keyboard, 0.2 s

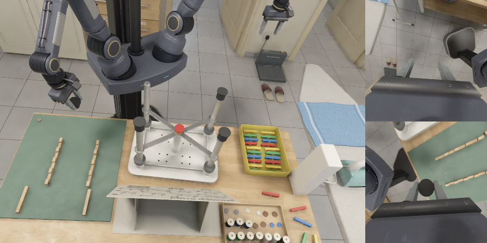R -322 822 688, 22 97 13, -32 19 -93, 38. L 504 679 1107, 0 100 0, -99 0 -13, 65. Base. Camera 1061, 10 79 61, 99 -13 0

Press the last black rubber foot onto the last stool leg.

R> d48 r33 k3 q5 x3
